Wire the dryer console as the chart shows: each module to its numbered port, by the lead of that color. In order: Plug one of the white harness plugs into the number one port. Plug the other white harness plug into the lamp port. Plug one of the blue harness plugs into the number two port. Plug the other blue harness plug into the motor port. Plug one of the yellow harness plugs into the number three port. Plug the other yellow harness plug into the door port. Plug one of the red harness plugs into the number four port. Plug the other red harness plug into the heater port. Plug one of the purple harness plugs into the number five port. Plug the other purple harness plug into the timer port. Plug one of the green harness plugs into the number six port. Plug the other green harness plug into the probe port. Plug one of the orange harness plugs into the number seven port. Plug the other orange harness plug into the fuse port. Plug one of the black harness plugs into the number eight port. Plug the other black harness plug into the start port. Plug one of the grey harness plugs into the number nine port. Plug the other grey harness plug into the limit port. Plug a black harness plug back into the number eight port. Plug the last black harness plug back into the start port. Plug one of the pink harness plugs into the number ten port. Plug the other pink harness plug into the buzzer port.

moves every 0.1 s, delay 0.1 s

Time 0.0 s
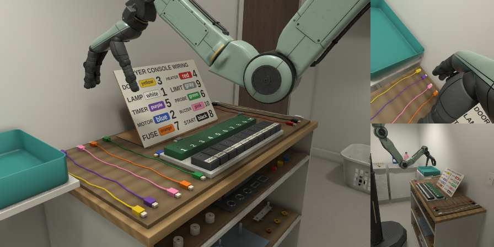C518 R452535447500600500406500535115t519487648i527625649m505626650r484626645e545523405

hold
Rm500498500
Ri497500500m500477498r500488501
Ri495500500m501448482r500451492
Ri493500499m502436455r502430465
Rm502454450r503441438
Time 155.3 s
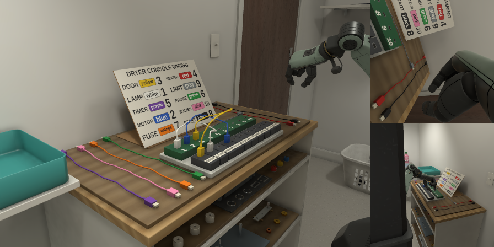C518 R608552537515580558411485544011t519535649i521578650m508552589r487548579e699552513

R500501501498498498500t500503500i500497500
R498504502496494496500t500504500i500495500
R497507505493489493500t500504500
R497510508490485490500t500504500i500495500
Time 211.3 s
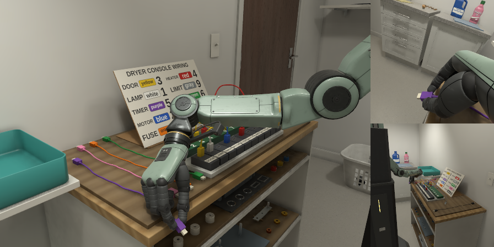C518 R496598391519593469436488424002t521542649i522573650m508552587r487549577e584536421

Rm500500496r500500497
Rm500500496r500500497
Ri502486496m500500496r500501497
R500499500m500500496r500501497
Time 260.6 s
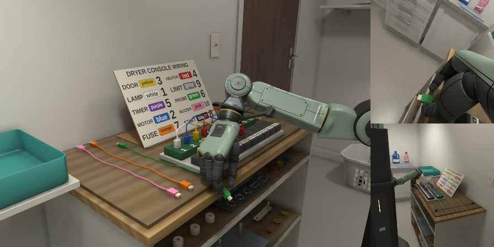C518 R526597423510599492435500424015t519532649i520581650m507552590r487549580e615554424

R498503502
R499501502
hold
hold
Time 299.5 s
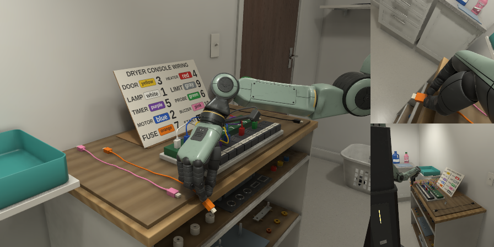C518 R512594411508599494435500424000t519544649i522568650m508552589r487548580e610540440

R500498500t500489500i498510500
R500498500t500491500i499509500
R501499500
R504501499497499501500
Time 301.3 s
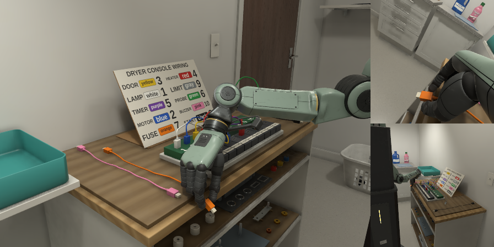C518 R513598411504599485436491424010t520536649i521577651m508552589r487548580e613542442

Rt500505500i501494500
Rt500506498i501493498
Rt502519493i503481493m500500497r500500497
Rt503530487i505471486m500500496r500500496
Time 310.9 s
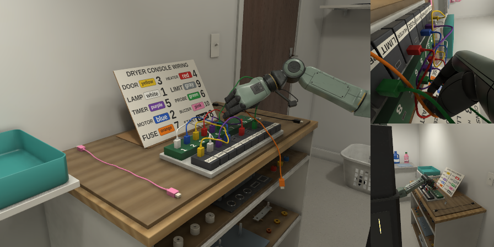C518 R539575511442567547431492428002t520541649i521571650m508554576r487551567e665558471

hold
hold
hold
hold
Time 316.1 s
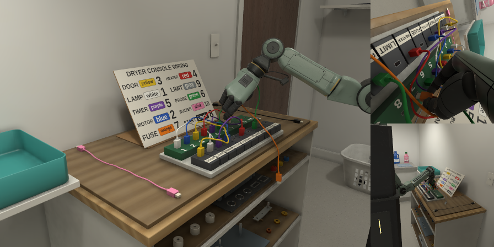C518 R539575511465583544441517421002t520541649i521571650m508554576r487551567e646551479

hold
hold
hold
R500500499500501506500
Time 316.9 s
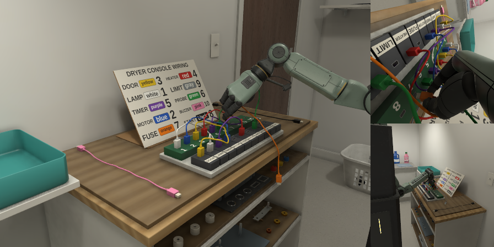C518 R538575510457579544436508423002t520541649i521571650m508554576r487551567e652554476

hold
R500500500
hold
hold
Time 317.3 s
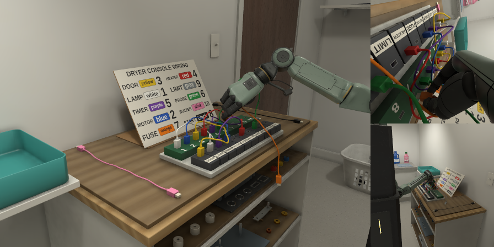C518 R538575511453576545434504425002t520541649i521571650m508554576r487551567e655555475

hold
hold
hold
hold
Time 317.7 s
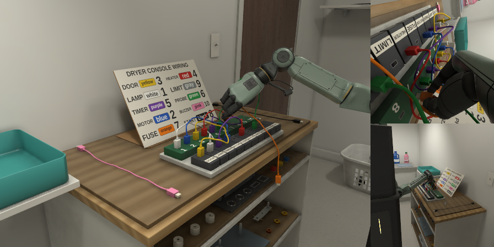C518 R538575510453576545434504425002t520541649i521571650m508554576r487551567e655555475

hold
hold
hold
hold
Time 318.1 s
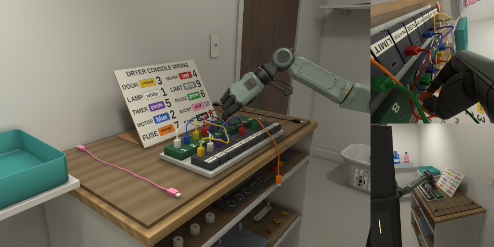C518 R538575510453576545434504425002t520541649i521571650m508554576r487551567e655555475

hold
hold
hold
hold
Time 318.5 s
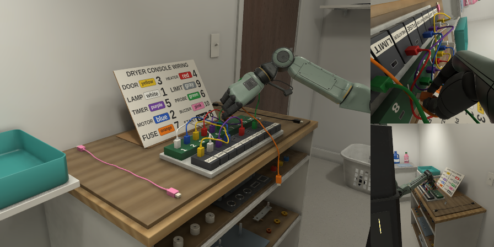C518 R538575510453576545434504425002t520541649i521571650m508554576r487551567e655555475

hold
hold
hold
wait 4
R501501500500500503500
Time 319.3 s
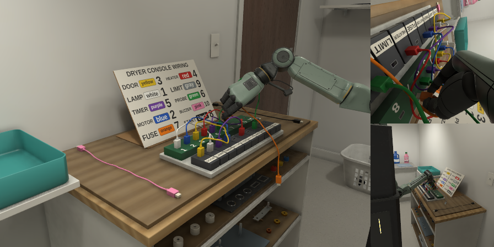C518 R538575510453576545434504425002t520541649i521571650m508554576r487551567e655555475

R502501500500501505500
R503501500500502506500
R503501500499502505500
R502501500500501503500
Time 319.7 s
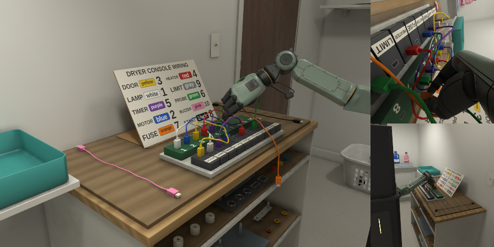C518 R538575511449573546433500426002t520541649i521571650m508554576r487551567e658556474

hold
hold
hold
hold
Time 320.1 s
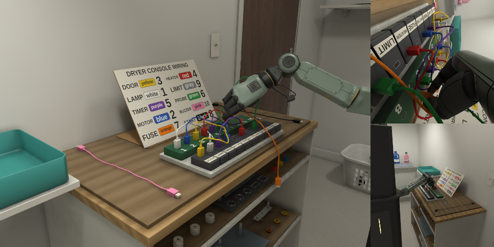C518 R539575511448572546433498426002t520541649i521571650m508554576r487551567e660557473

hold
hold
hold
hold
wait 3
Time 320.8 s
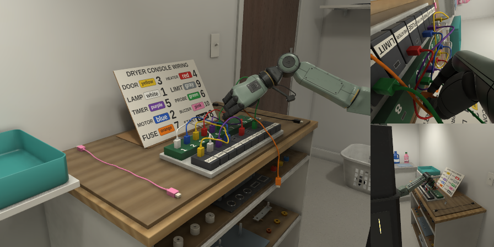C518 R539575511448572546433498426002t520541649i521571650m508554576r487551567e660557473

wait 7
R501501500499501502500
R502503500499501503500
R502504500
R501503500500500501500
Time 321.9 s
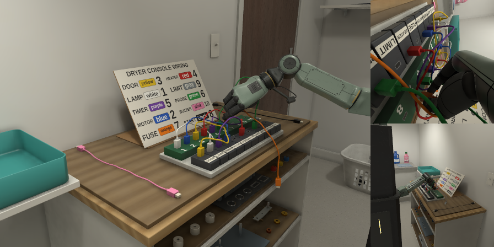C518 R539576511447571546432496427002t520541649i521571650m508554576r487551567e662557473

R500503500500501501500
R500504500
R500505500499502501500
R500505500498502502500
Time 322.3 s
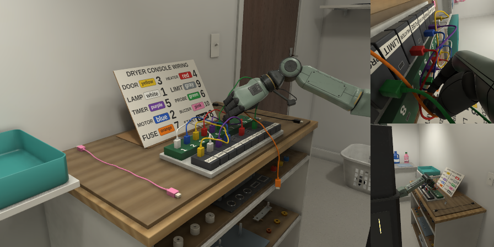C518 R539578511446570546431495427002t520541649i521571650m508554576r487551567e663558472

hold
hold
hold
hold
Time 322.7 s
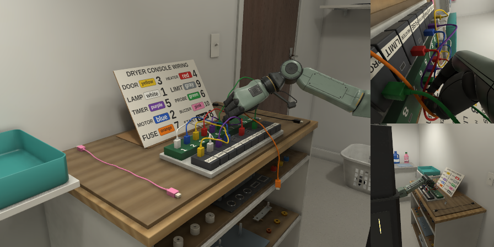C518 R539578511446570546430493429002t519541648i521571650m508554576r487551567e664558472

R501503499501500500500
R501505499503500500500
R501506499502501501500
R500507500
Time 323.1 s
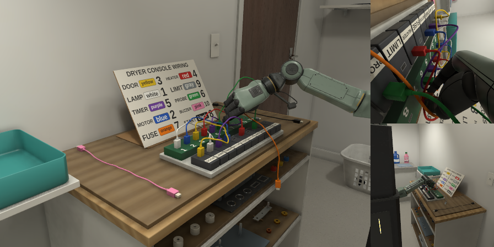C518 R539579510445569548430494429002t518541648i521571650m508554576r487551567e664558471

R500508500499502501500
R501509501498502501500
hold
hold
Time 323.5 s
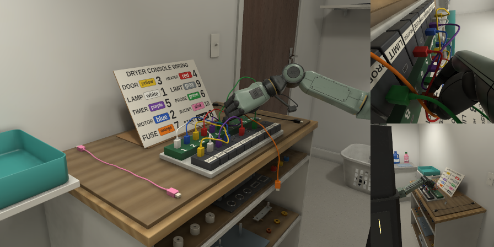C518 R539579510444567549428491431002t517541648i521571650m508554576r487551567e666559470

R500507501
hold
hold
R500508501499500500500
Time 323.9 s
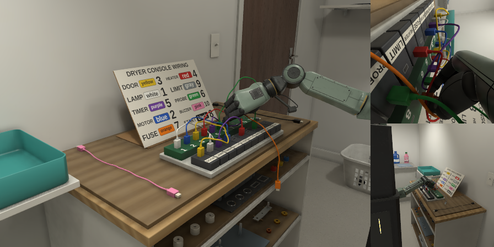C518 R539579510444567549428491431002t517542648i521571650m508554576r487551567e666559470

R500509502
R501511502499500500500
R501512502498500500500
R501513502498500500500
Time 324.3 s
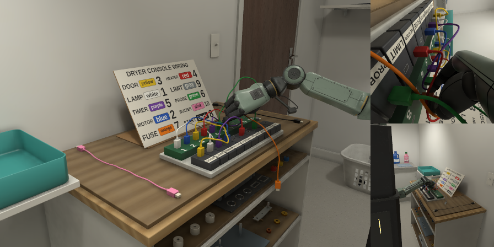C518 R539580510443567548429489431002t516542648i521571650m508554576r487551567e667559470

R500514502498500500500
R500516503498500500500
R500517503498500500500
hold
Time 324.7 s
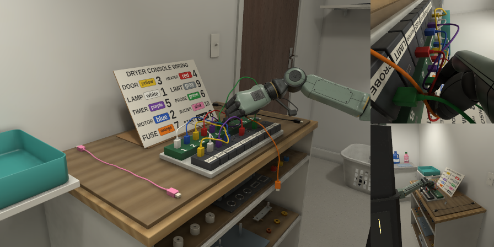C518 R539581510441566547429485432000t512543647i521572650m508554576r487551567e668559470

hold
hold
R500502501t511532487
R500498501t510523492i505475490m500500502r500499503
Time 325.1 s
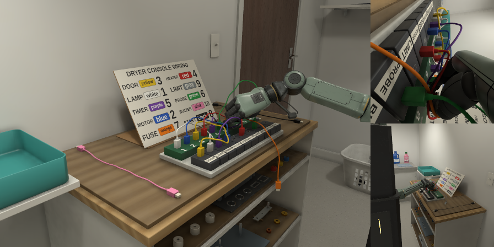C518 R539583510441566546429484432000t512543647i521571650m508554576r487551567e668559470

R500497501t508506498i501492496m500496505r500498506
Rt506494501i498504499m500499508r500499509
Rt505493501i497506500m500500507r500500508
Rt505494501i498506501m500501505r500499506
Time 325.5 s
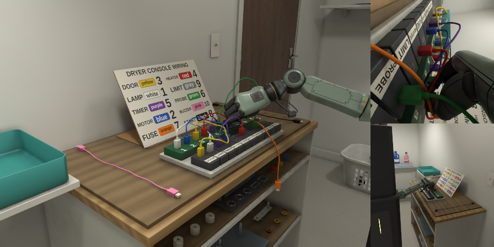C518 R539582511442567546429484432003t516540648i522572650m508551581r487549573e668559470

R502498498t503495500m500499504r500499504
R503496497500500501500i499501500m500500503r500499502
R506490495501499503500m500500503
R510483493502499504500t501498501m500501502
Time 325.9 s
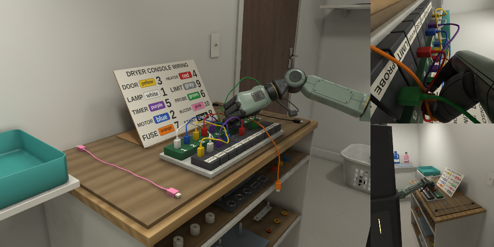C518 R540581510441567546429484432011t521534648i520578651m508551587r487549580e669559469

R514475490503500506500t500499501i500499500
R516469488504500508500
R519465486505500509500
R523467485506501509500t499501500
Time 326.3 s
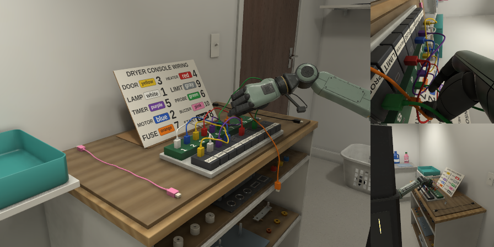C518 R545571506435559548431481430012t521533649i521577651m508552589r487549580e676561465

R529479483505501507500
R534493481503501503500t499502500
R541510480501501500500
R546523479500502497500
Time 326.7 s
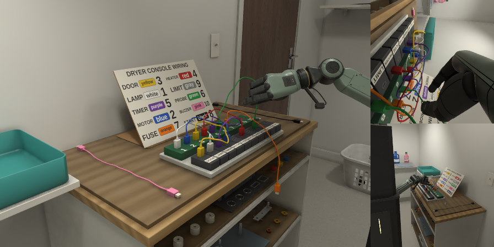C518 R558561499431550553432479430011t520534649i521577650m508552589r487549580e691562458

R549529479500502495500
R549531479499501493500
R548532479499501492500
R544533481499501492500
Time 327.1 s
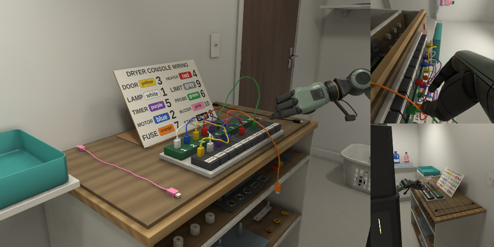C518 R579572489436555554429484431010t520535649i521577650m508552589r487549580e713558448

R537537484499500492500
R527539488499500492500
R516542492499500492500
R507544496499499492500
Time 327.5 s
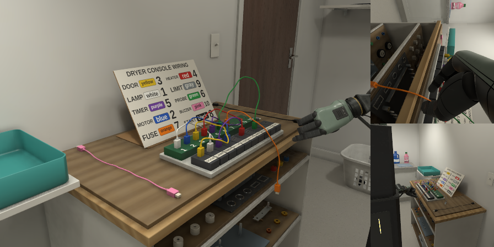C518 R596588482443562553427491432010t520535649i521577650m508552589r487549580e729552443

R502541499499499493500
R500535499499500494500
R500525499500500496500
R500516500500500497500
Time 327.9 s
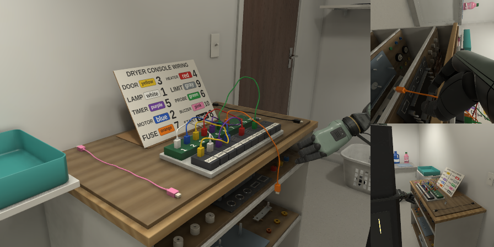C518 R598606481449568552427498432010t520535649i521577650m508552589r487549580e727553445

R501507500
hold
R500500500
hold
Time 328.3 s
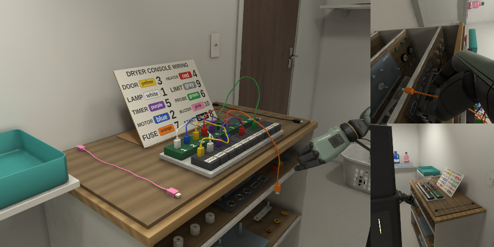C518 R598611481451570552427500432010t520535649i521577650m508552589r487549580e726554446

hold
R498500499499501499500t500496500i500504500
R496500498498502497500
R494501497496504494500
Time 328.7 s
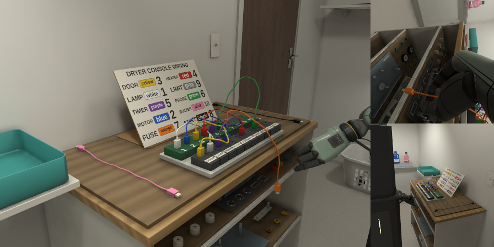C518 R598611480452571552426500432013t520533649i521579650m508552589r487549580e726554446

R491502497495506492500
R490502496495509492500
R490502495496511492500
R490503495497512492500
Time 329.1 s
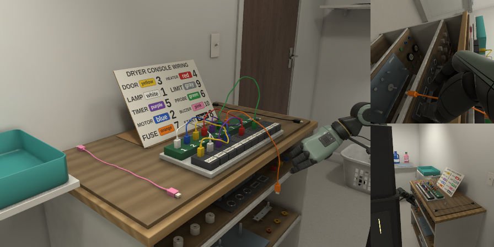C518 R595612479467579552420505441016t520531649i521581651m508552589r487549580e720556452

R489503495498515493500
R488503494499516494500
R488503494500518496500
R489504494501519498500
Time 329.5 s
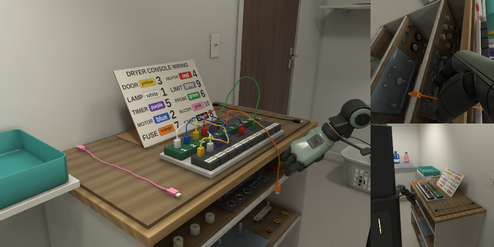C518 R591614477487582555409512460016t520531649i521581651m508552589r487549580e711559458

R489503494502520501500
R490503494504521503500
R490504494505522504500
R489505494507522507500
